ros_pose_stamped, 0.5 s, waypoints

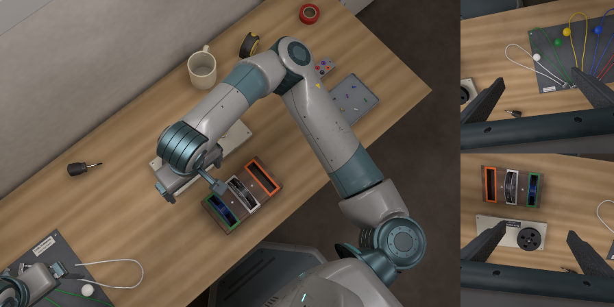R 443 -4 249, 0 0 -100, 0 100 0, 117. L 425 365 308, 0 0 -100, 0 100 0, 128. Base. Camera 219 76 1265, 21 -17 -96, -63 -78 0
right_pose: {position: {x: 0.4434, y: -0.0045, z: 0.2490}, orientation: {x: 0.001, y: -1.000, z: 0.001, w: 0.001}}
right_gripper: {position: 0.1170}
left_pose: {position: {x: 0.4247, y: 0.3654, z: 0.3079}, orientation: {x: 0.000, y: -1.000, z: 0.001, w: 0.001}}
left_gripper: {position: 0.1280}
base: {forward: 0.0000, left: 0.0000, turn_left: 0.000}

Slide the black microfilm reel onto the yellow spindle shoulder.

right_pose: {position: {x: 0.5493, y: -0.0202, z: 0.1135}, orientation: {x: 0.009, y: -1.000, z: -0.001, w: 0.002}}
right_gripper: {position: 0.1140}
left_pose: {position: {x: 0.4248, y: 0.3651, z: 0.3079}, orientation: {x: 0.000, y: -1.000, z: 0.001, w: 0.001}}
base: {forward: 0.0000, left: 0.0001, turn_left: 0.000}
